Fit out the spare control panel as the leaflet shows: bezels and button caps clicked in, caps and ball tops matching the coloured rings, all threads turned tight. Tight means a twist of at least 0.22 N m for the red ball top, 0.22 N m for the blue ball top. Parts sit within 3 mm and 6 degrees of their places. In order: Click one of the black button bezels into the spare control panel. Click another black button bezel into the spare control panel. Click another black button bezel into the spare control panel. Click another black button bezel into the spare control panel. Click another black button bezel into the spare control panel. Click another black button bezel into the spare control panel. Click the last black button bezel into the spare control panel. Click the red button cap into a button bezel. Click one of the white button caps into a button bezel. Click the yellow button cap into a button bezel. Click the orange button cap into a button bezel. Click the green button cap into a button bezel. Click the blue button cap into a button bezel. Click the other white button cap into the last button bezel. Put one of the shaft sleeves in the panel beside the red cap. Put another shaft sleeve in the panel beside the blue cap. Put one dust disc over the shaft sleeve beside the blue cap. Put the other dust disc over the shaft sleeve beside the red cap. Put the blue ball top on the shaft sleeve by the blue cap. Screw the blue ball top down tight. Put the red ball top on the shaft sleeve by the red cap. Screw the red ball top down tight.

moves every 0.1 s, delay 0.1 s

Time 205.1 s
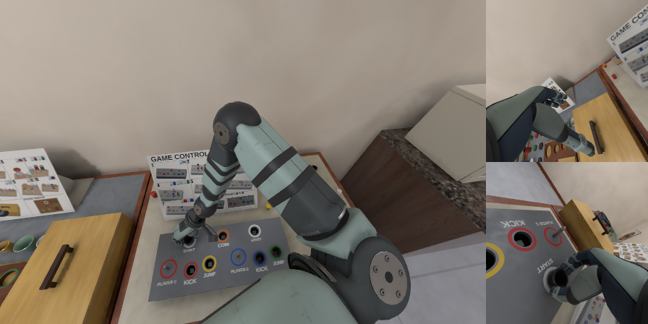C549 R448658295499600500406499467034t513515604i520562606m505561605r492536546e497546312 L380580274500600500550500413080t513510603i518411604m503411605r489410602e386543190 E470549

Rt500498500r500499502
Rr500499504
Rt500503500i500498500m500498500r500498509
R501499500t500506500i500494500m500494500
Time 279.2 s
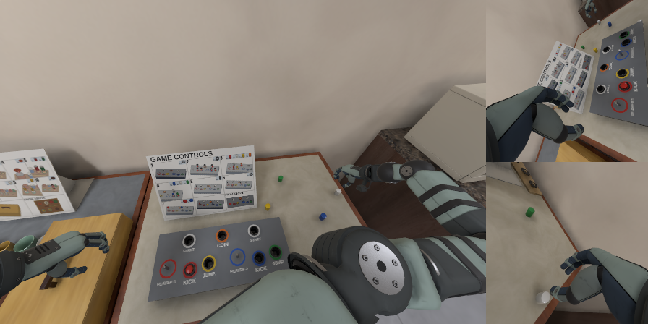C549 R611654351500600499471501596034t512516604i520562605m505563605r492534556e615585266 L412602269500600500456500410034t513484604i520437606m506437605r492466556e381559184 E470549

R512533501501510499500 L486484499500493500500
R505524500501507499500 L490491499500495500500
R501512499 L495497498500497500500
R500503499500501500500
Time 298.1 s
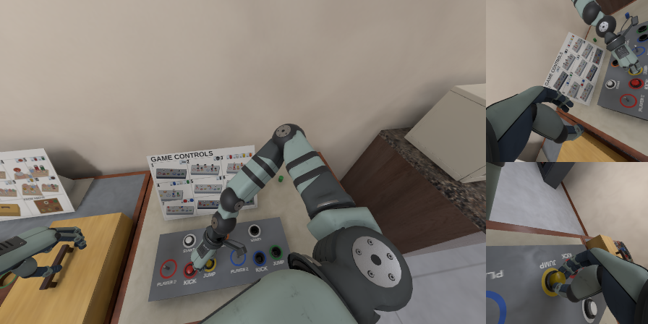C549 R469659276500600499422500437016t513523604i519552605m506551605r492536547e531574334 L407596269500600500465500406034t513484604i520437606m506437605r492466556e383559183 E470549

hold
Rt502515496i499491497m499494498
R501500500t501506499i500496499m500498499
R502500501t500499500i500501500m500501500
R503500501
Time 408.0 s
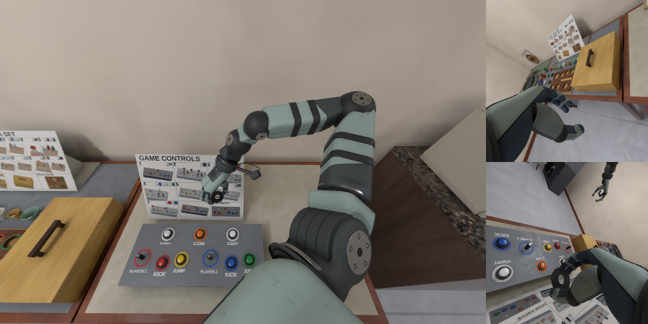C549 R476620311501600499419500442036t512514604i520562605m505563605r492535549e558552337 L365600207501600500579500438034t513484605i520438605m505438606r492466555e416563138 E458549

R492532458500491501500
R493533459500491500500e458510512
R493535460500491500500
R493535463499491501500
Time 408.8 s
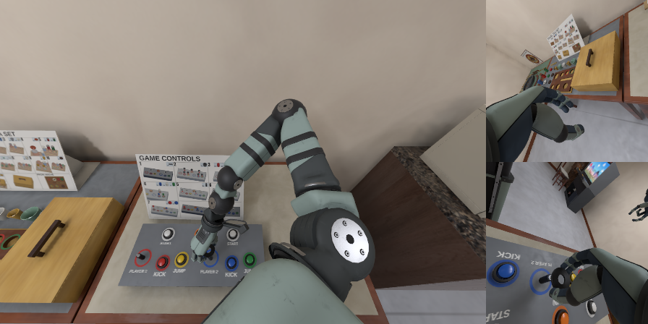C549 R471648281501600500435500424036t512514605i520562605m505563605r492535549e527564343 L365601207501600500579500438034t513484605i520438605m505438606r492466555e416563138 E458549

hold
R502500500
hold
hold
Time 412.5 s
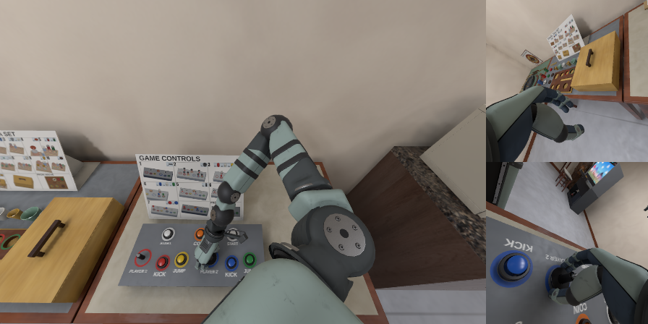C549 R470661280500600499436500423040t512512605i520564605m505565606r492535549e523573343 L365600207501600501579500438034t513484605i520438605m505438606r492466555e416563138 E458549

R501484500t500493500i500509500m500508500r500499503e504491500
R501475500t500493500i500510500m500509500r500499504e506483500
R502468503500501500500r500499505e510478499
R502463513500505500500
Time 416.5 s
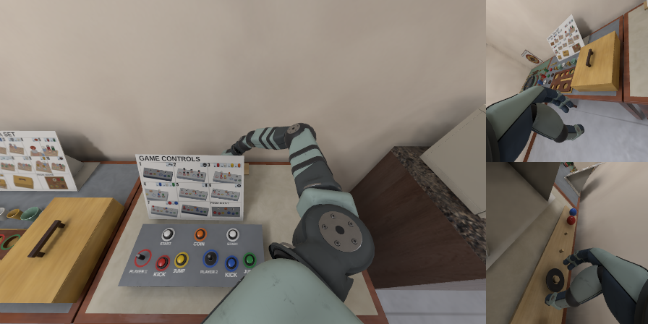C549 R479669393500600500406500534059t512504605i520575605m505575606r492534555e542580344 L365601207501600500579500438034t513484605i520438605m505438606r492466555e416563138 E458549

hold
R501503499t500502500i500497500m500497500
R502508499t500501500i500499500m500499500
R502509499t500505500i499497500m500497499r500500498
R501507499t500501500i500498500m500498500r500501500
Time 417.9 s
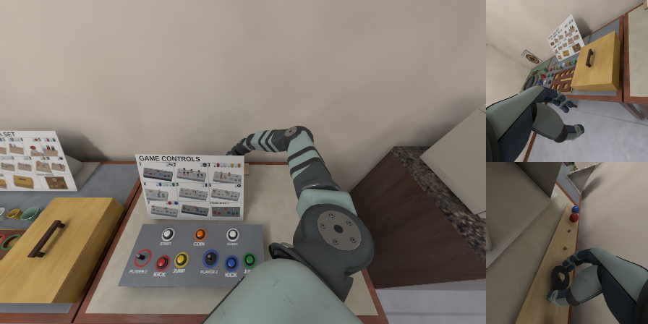C549 R480673393501600500406500534046t513510605i520568605m505567605r492534556e541582343 L365601207501600500579500438034t513484605i520438605m505438606r492466555e416563137 E458549

Rt500509500i500495500m500495500
Rt500504500i500495500m500496500
Rt500502499i500498499m500498499
Rt500505499i500497499m500497499r500500498
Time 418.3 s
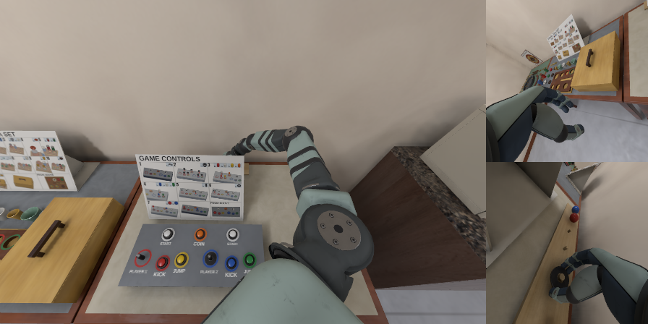C549 R479673393500600500406500534037t512513605i520563606m505563606r492534556e541582344 L365601207501600500579500438034t513484605i520438605m505438606r492466555e416563137 E458549

hold
Rt501507499i499496500m500496499r500500497
Rt501506499
hold
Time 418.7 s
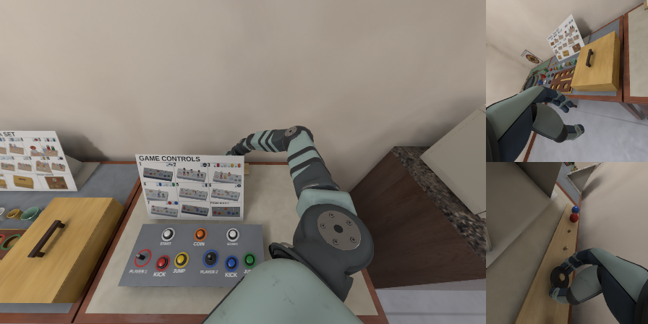C549 R480673393500600500406500534036t513514604i520563605m505562605r492534553e541582343 L365601207501600500579500438034t513484605i520438605m505438606r492466555e416563137 E458549

Rr500500498
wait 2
Rr500501498
hold
R501499498
hold
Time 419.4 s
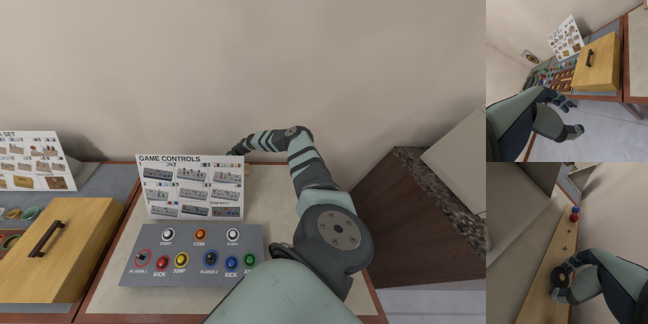C549 R480673392500600500406500534036t513514604i520563606m505562605r492535549e541582343 L365601207501600500579500438034t513484605i520438605m505438606r492466555e416563137 E458549

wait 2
R500499500
R500499501
R500497500
R500495499
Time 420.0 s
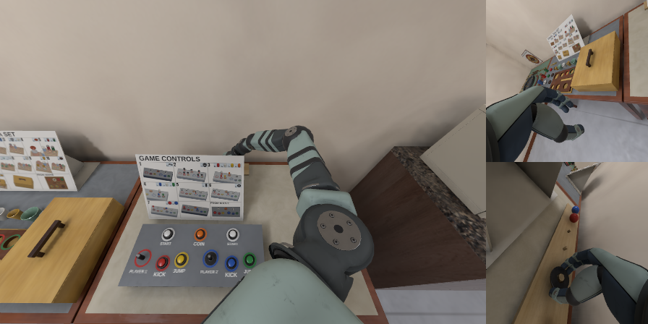C549 R479673393501600500406500534036t513514604i520563606m505562605r492535549e541582344 L365601207501600500579500438034t513484605i520438605m505438606r492466555e416563137 E458549

R501487499500499500500
R501478500500498500500
R500463499500495500500e510482499
R499452497500493500500
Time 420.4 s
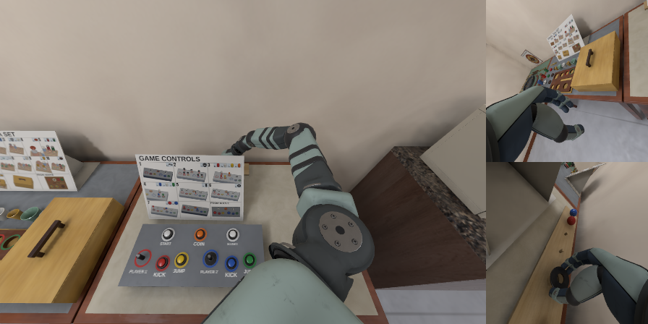C549 R479668392500600500405500532036t513514604i520563606m505562605r492535549e542579344 L365601207501600500579500438034t513484605i520438605m505438606r492466555e416563137 E458549

R498445495500492500500
R497444493500491500500
R495446491500491500500
R493447489499491500500
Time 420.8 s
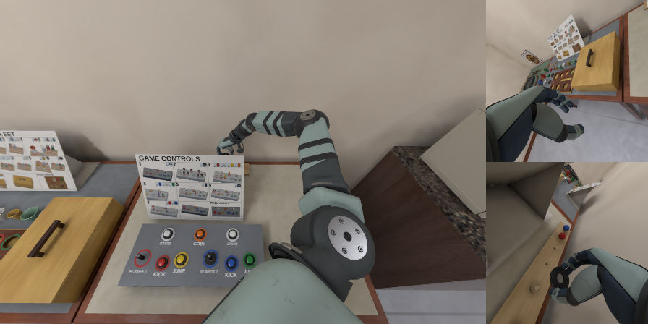C549 R478643391500600500402500520036t513514604i520563606m505562605r492535549e548565343 L365600207501600500579500438034t513484605i520438605m505438606r492466555e416563138 E458549

R491448485499491500500
R489450481500491500500
R486453476500492500500e498478495
R483456473500492500500e495482496
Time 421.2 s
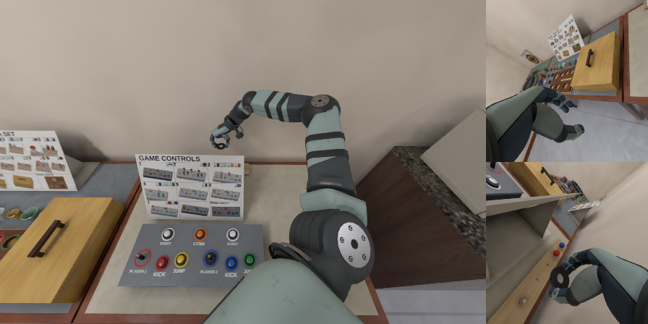C549 R473622384500600500400500507036t513514604i520563606m505562605r492535549e549554340 L365600207501600500579500438034t513484605i520438605m505438606r492466555e416563138 E458549

R480461468500491500500
R478468464500491499500t499506499i500497499
R475475459499492499500
R473482456499492500500
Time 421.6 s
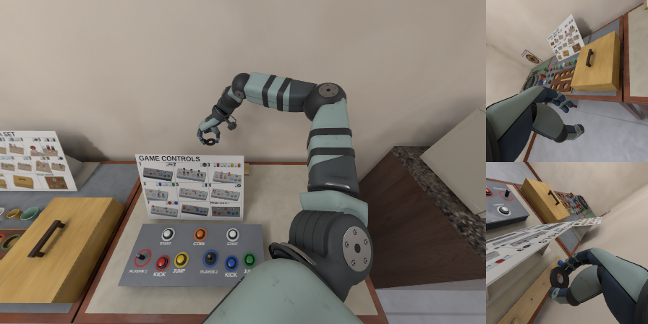C549 R463607370500600500400500495036t512513604i520563605m505562605r492535549e545547338 L365600207501600500579500438034t513484605i520438605m505438606r492466555e416563138 E458549

R473490455500491501500
R473497454500491500500
R473503454500491500500
R473507454500492500500e478502502
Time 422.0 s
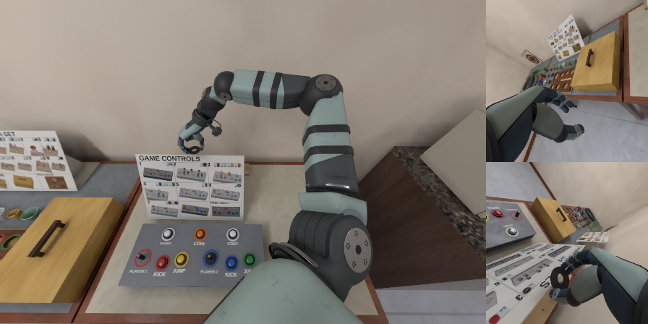C549 R451603351500600500402500482036t512513604i520563605m505562605r492535549e539544338 L365600207501600500579500438034t513484605i520438605m505438606r492466555e416563138 E458549

R473512454499492501500t501506500
R474515455499491501500
R476518456500491500500
R476520457500492500500
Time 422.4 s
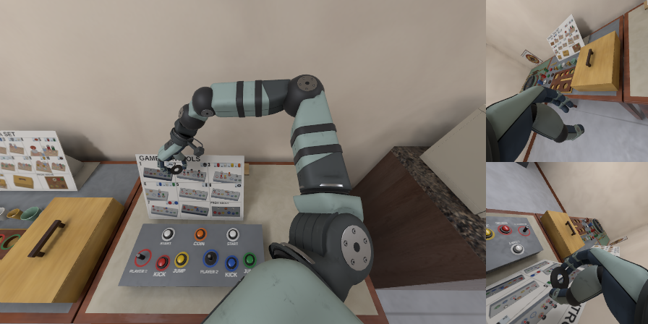C549 R439609332500600499405500470036t512513604i520563605m505562605r492535549e528545338 L365601207501600500579500438034t513484605i520438605m505438606r492466555e416563138 E458549

R476523457500492501500
R477524458500491501500
R478526459500491501500e464514495
R478527460500492500500e463516493
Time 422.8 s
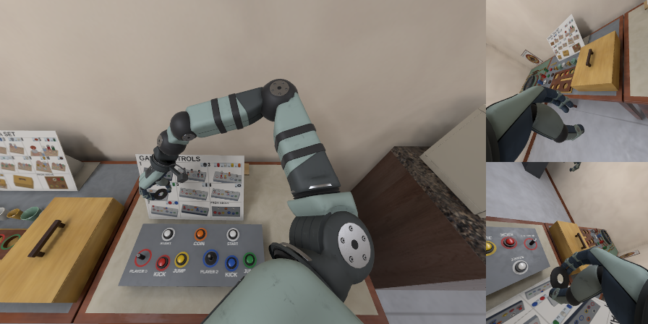C549 R429619314500600500409500458036t512513605i520563605m505562605r492535549e514549337 L365601207501600500579500438034t513484605i520438605m505438606r492466555e416563138 E458549

R479528461500492500500e463518491
R479529461500491501500
R480531462500491501500t502507499
R481533463500492500500
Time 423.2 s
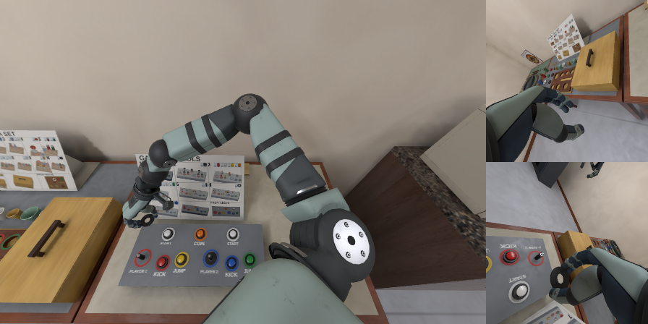C549 R419631297500600500415500447036t512513605i520563605m505562605r492535549e498556332 L365600207501600500579500438034t513484605i520438605m505438606r492466555e416563138 E458549

R483533466500492500500
R484533469500492501500
R489528478500494501500
R494521486500496501500
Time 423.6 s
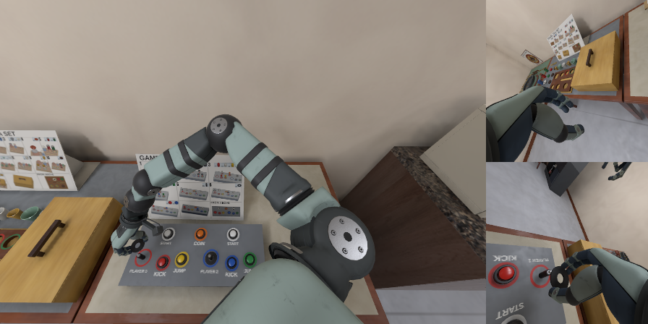C549 R411646284500600500422500437036t513514604i520563605m505562605r492535549e486565324 L365600207501600501579500438034t513484605i520438605m505438606r492466555e417563138 E458549

R499511494t499506500i500496500
R501504498
hold
hold
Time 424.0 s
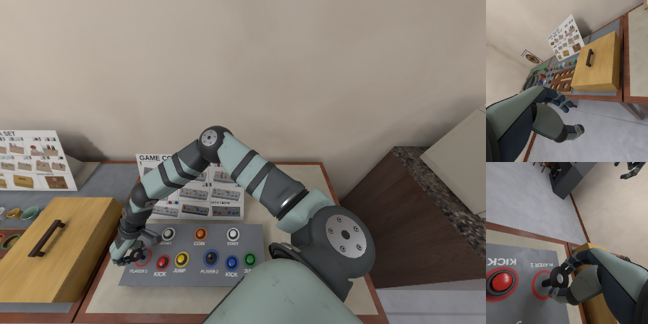C549 R410650281500600500424500436036t513513605i520563605m505562605r492535549e484567323 L366600208501600500579500438034t513484605i520438605m505438606r492466555e417563138 E458549

R501501500
R501503500
R501506500
R501508500
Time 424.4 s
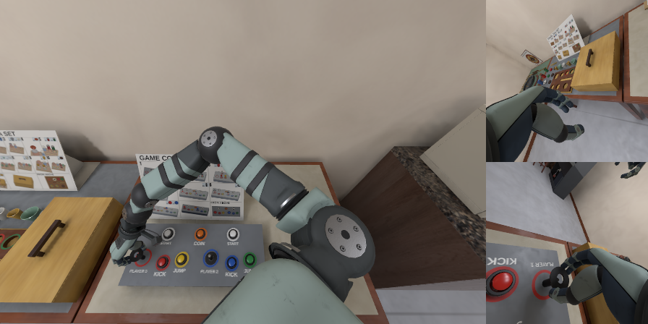C549 R410651281500600500424500436036t512513605i520562605m505562605r492535549e484568323 L365600208501600501579500438034t513484605i520438605m505438606r492466555e417563138 E458549

R501507500
R501505500t501507499
hold
R502501500
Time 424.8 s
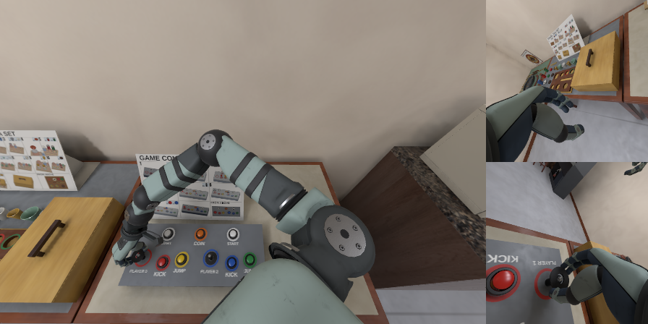C549 R410654281500600500424500436036t512513605i520562605m505562605r492535549e483570322 L365600207501600501579500438034t513484605i520438605m505438606r492466555e417563138 E458549

hold
hold
R503499501
R503499502
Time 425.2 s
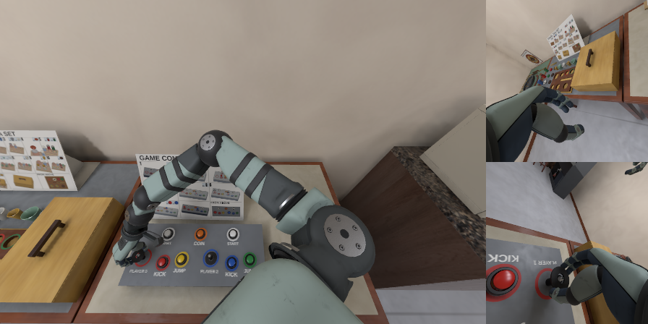C549 R410654281500600500424500436036t512514605i520562605m505562605r492535549e483570323 L365600207501600501579500438034t513484605i520438605m505438606r492466555e416563138 E458549

hold
R502499500
R502500500
hold
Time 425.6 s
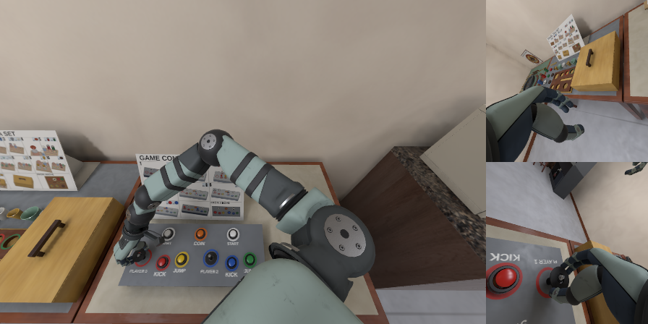C549 R410654282500600500424500436036t513514605i520563605m505562605r492535549e484570323 L365600207501600501579500438034t513484605i520438605m505438606r492466555e417563138 E458549

hold
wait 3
R502500501
hold
hold
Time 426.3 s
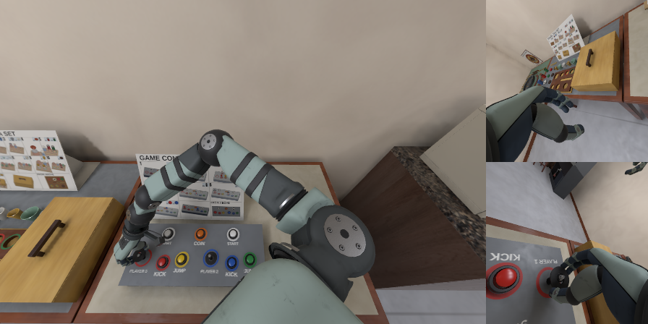C549 R410654282500600500424500436036t513514605i520563606m505562605r492535549e484570323 L366600208501600501579500438034t513484605i520438605m505438606r492466555e417563138 E458549

hold
R502504500e500507501
R501508499
R501511499
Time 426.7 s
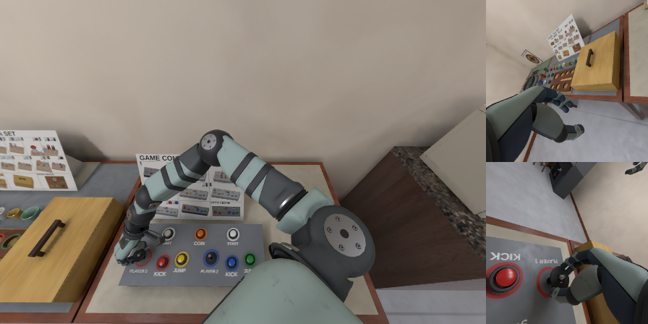C549 R411655282500600500423500436036t513514605i520563606m505562605r492535549e484572323 L366600208501600501579500438034t513484605i520438605m505438606r492466555e416563138 E458549

R501511500t502506499i499496499
R502509500
R502507500
hold
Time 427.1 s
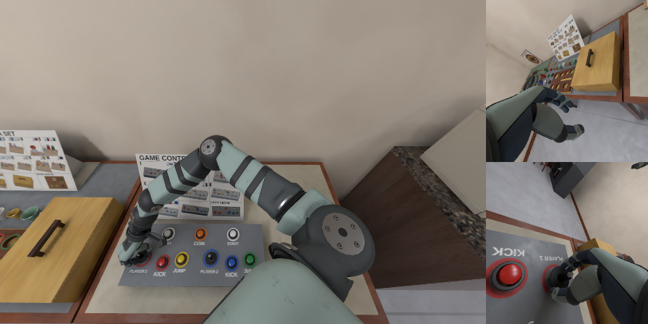C549 R411660282500600500423500436036t514514604i520563605m505562605r492535549e483574323 L366600208501600501579500438034t513484605i520438605m505438606r492466555e417563138 E458549

hold
hold
hold
R501500500t500503500i500498500m500499500
R501501500t500499500i500499500m500499500
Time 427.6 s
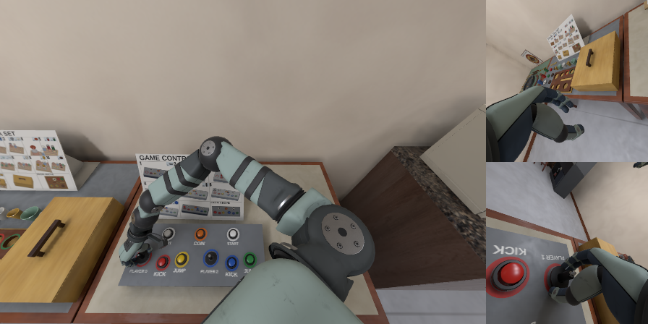C549 R410661282500600500423500436036t514514604i520563605m505562605r492535549e483575322 L366600207501600501579500438034t513484605i520438605m505438606r492466555e417563138 E458549

Ri500501500m500501500
hold
R502499500t500499500i500501500m500502500
R502497500i500502500
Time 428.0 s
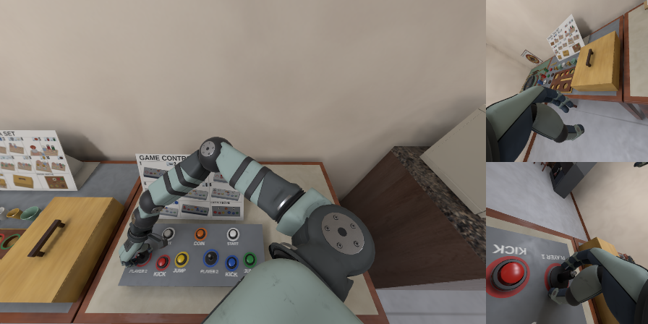C549 R411661282500600500424500436039t514512604i520564605m505563605r492535549e483575322 L365600207501600501579500438034t513484605i520438605m505438606r492466555e416563138 E458549

R501491500t500495500i500505500m500505500
R501483500t500494500i500507500m500508500r500499503
R501475499t499495500r500499504
R503468500500501500500r500499505
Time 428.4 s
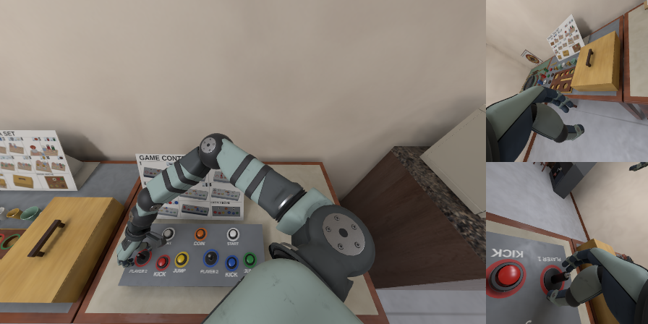C549 R410655282500600500423500436051t513507605i520571605m505571605r492534552e484571323 L365600207501600501579500438034t513484605i520438605m505438606r492466555e417563138 E458549

R509459505500504500500
R516453510500507500500r500500502e521471514
R523454516500508500500r500500501
R529458520499509500500
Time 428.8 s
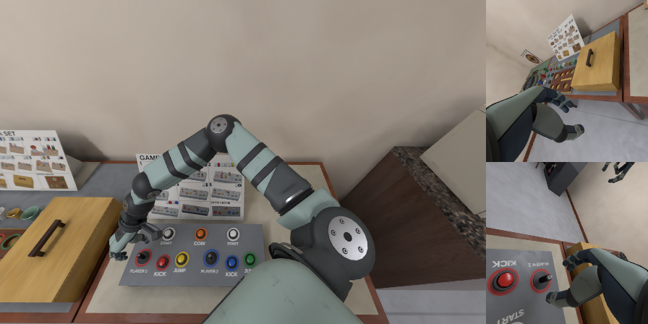C549 R416637286500600500418500442053t513506605i520572605m505572605r492534555e493559329 L366601208501600501579500438034t513484605i520438605m505438606r492466555e417563138 E458549

R533462522499509500500
R535465524500509499500
R536468525500508499500e543482513
R538469526500509500500e548485512
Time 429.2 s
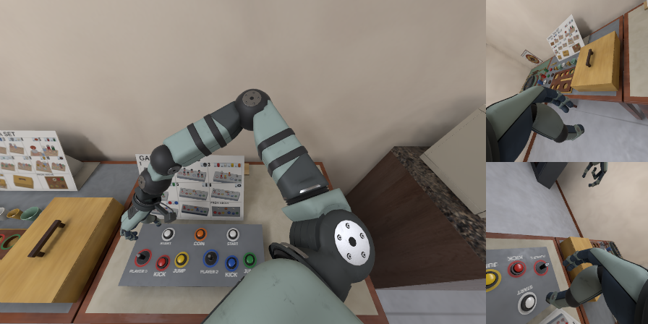C549 R430622296500600499411499454053t513506605i520572605m505572605r492534555e510549335 L365601207501600501579500438034t513484605i520438605m505438606r492466555e416563138 E458549

R540471527500509500500e550487509
R540473527500509500500e550489505
R540475527500508499500e550492503
R541476527500508499500e550496500
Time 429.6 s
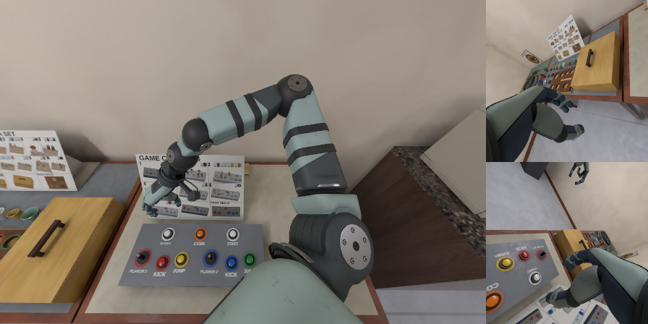C549 R444611306499600499407499465053t513506605i520572605m505572605r492534555e527544338 L365600207501600501579500438034t513484605i520438605m505438606r492466555e416563138 E458549

R541476528500509500500
R541478529500509500500
R542479530500509499500
R543481529500509499500
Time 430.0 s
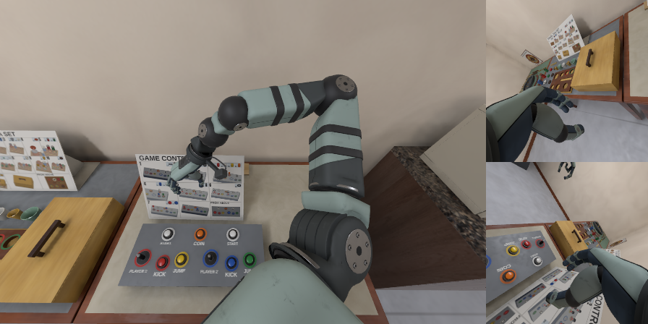C549 R463601319499600499402499478053t513506605i520572605m505572605r492534555e554545336 L365600207501600501579500438034t513484605i520438605m505438606r492466555e416563138 E458549

R543482529500509500500
R543484530500509500500
R542488530500508499500
R539493527500508499500
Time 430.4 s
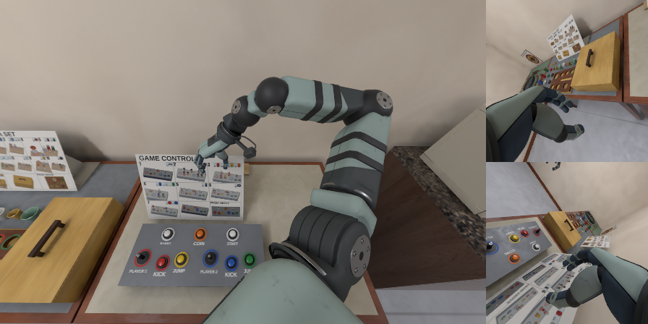C549 R481594332499600498400499491053t513506605i520572605m505572605r492534555e572552331 L365600207501600501579500438034t513484605i520438605m505438606r492466555e416563138 E458549

R530501521501507499500
R520507513501504499500
R510506506500502499500
R503502502500501500500
